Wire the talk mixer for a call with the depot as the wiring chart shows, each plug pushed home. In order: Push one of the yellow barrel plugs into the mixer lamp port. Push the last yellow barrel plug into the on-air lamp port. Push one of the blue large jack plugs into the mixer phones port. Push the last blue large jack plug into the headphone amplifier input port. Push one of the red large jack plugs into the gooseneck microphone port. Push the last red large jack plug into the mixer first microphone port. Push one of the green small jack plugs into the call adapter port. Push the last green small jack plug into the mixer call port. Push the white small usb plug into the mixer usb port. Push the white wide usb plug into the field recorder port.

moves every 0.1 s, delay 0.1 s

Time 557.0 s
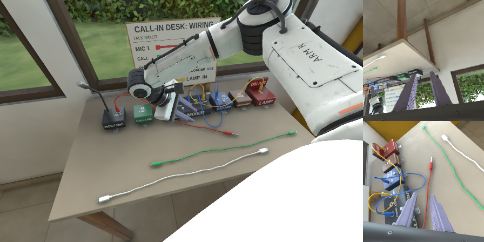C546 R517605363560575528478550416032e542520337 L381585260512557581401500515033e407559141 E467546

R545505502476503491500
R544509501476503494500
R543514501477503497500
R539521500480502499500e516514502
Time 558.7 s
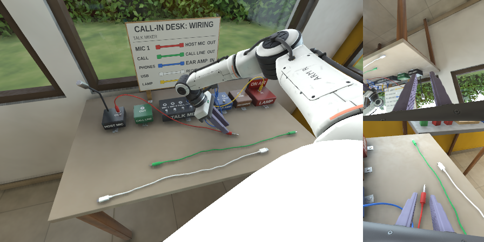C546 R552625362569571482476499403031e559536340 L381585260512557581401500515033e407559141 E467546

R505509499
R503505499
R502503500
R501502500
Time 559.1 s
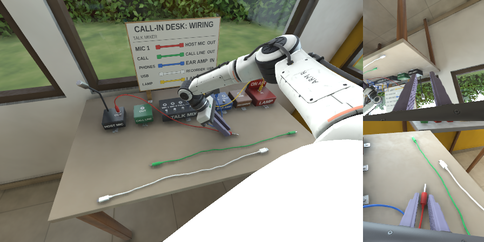C546 R554630362569571483476500403023e559538340 L381585260512557581401500515033e407559141 E467546

hold
hold
R500501500500500500477
hold
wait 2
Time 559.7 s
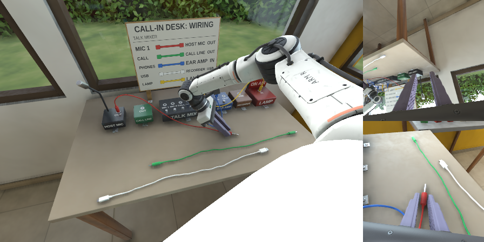C546 R555630362569571483476500403014e560538340 L381585261512557581401500515033e407559141 E467546

hold
hold
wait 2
R500493500
R499483501
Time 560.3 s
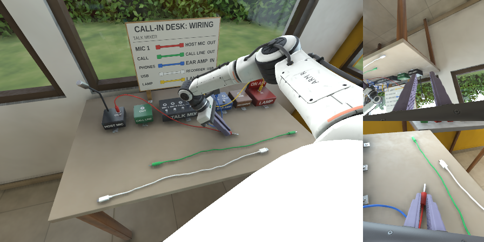C546 R555630362569571483476500403013e560538340 L381585260512557581401500515033e407559141 E467546

R497469501504501499500e506478499
R495459500509503498500
R488457500516505497500
R481461501522507496500
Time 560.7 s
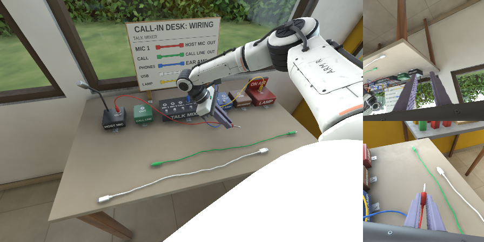C546 R553615362569571489473511404013e563530340 L381585261512557581401500515033e407559141 E467546

R473468503525508497500
R467476505527508500500e480482498
R462485506527508502500
R460491506527508504500
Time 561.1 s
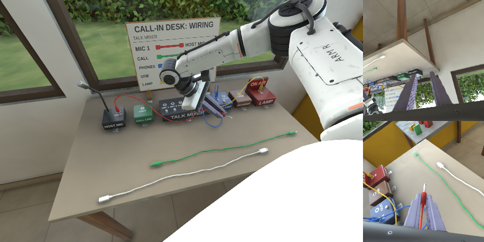C546 R540602364570571509463547420013e558521339 L381585260512557581401500515033e407559141 E467546

R459495507527508507500
R458496508526508510500
R458496508525508511500
R458496508525508513500e475496495
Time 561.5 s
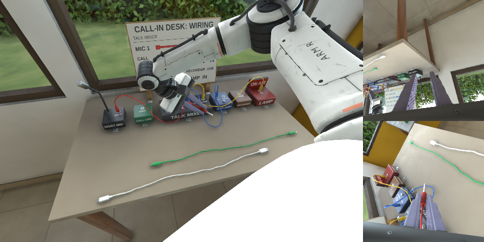C546 R521600367564571529447568449013e546519338 L381585260512557581401500515033e407559141 E467546

R458496508524508515500e478494494
R458495509523508517500
R457496510522507519500
R457496510520507520500
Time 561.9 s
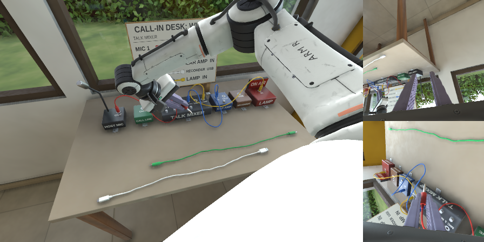C546 R503598370553571547427566483013e536518336 L381585260512557581401500515033e407559141 E467546

R458496513518508521500
R460496517517508523500
R466498525515507524500e498500499
R474499533513507525500
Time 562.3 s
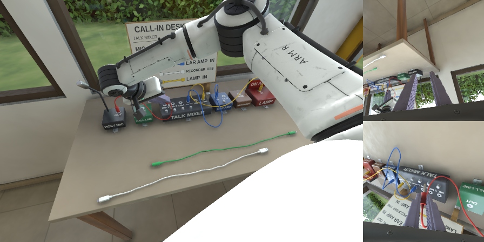C546 R483596379533571562407535510013e530519334 L381585260512557581401500515033e407559141 E467546

R488502540510507524500
R501508543508506522500
R507516537505503515500
R507523526502501508500
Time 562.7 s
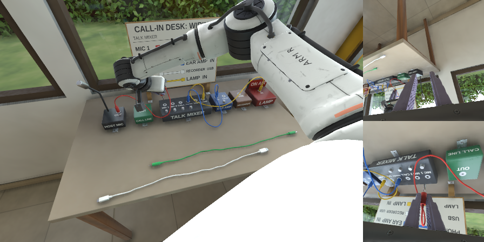C546 R480598394518571568402505521013e535522336 L381585260512557581401500515033e407559140 E467546

R504521514
R502515505501500501500e498505500
R501507500e497502500
R501502499e499500500
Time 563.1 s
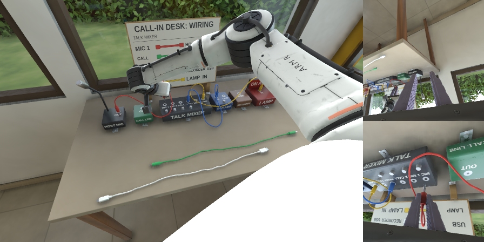C546 R481606399515570569402500522013e538526338 L381585260512557581401500515033e407559140 E467546

Re499499500
hold
R500501500
R499507499
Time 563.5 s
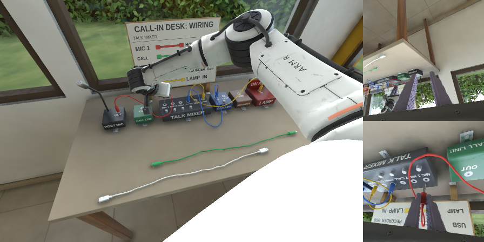C546 R482607399515571569402500522013e537526338 L381585260512557581401500515033e407559141 E467546

R498512499
R499512499
R499508499
R500508499
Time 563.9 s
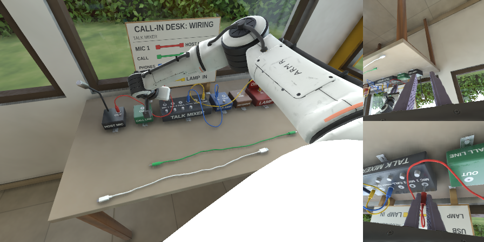C546 R481611399515571569402500522013e536529338 L381585260512557581401500515033e407559141 E467546

R500508500
R500508500
R501510500
R501512500
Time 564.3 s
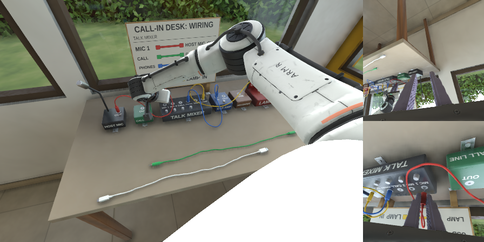C546 R481613399515570570402500522013e535531338 L381585261512557581401500515033e407559141 E467546

R501509500
R501510500
R501511500
R501512500498500500500
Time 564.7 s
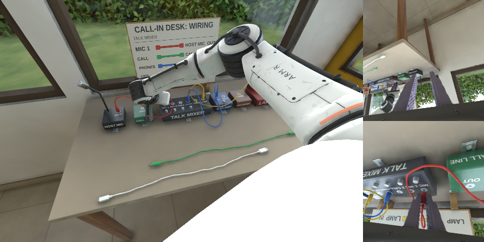C546 R481615399516570570402500522013e535532338 L381585261512557581401500515033e407559141 E467546

R501512500
R501512500497500500500
R501510500
R500509499
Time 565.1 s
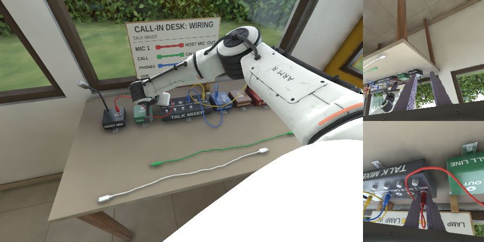C546 R481617399516571569402500522013e535533338 L381585261512557581401500515033e407559141 E467546

R500510499498500500500
R500511499
R500512499
R501513499
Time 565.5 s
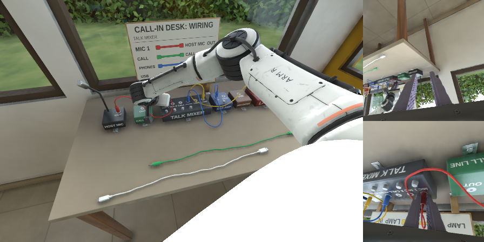C546 R481618399516570569403500522013e534534338 L381585261512557581401500515033e407559141 E467546

hold
R501514499
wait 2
R500501501
R501501500
hold
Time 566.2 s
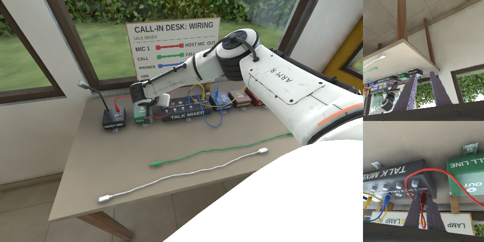C546 R481617399516571569403500522013e535534338 L381585261512557581401500515033e407559141 E467546

hold
hold
hold
R501501500499500500519
hold
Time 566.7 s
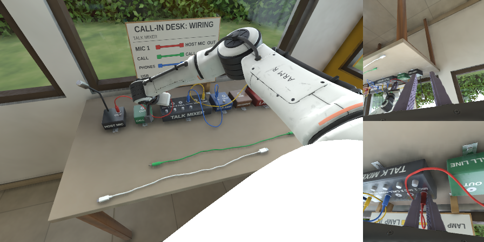C546 R481617399515571568402500522013e535534338 L381585260512557581401500515033e407559141 E467546

hold
hold
hold
hold
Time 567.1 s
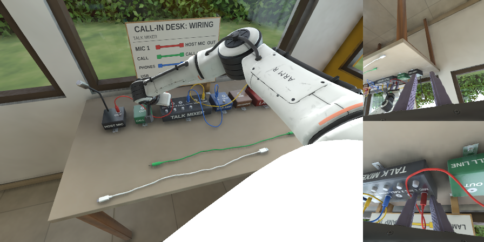C546 R481618399516572568402500522032e536534338 L381585260512557581401500515033e407559141 E467546

R499497498
R498494495
R497489489
R496484482
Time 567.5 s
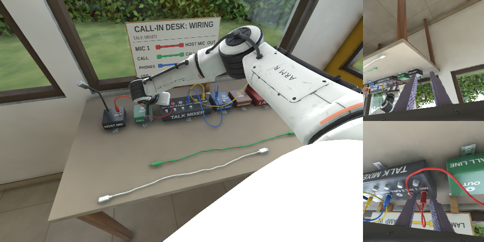C546 R481616397515572568402500522032e536533338 L381585260512557581401500515033e407559141 E467546

R493482473501500502500
R490483464502501507500e505486500
R490485462503502514500e510486501
R491490465504503522500
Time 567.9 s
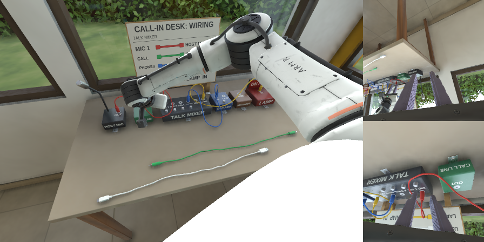C546 R477608384510571569403492522032e538528338 L381585260512557581401500515033e407559141 E467546

R492495468502503528500
R494497469499503530500
R496497469496503530500e544521505
R499498470493502530500e551536502
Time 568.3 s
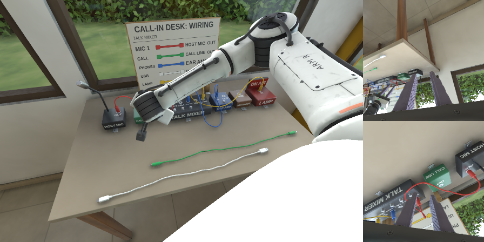C546 R474606369483569570416453526032e550528340 L381585260512557581401500515033e407560141 E467546

R502499472491502529500e557542496
R504499474488502528500e557543488
R506498476485501527500e558535481
R508500477482501526500e558525476
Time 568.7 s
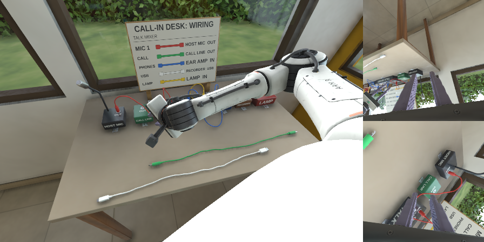C546 R476604357456567560444427540032e573545338 L381585261512557581401500515033e407560141 E467546

R509501477479500524500e554518472
R510501477478500521500e550509471
R512502476475500519500e544501471
R513502474473499517500
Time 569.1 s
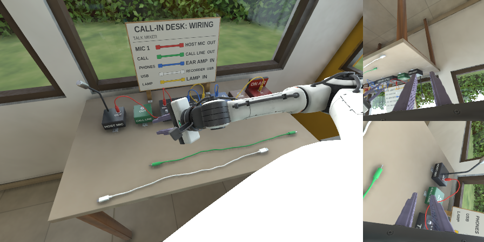C546 R480604346434564539470429564032e597553327 L381585260512557581401500515033e407560141 E467546

R513504474473499513500
R511505476474499510500
R509507477474499508500
R507509479475499505500
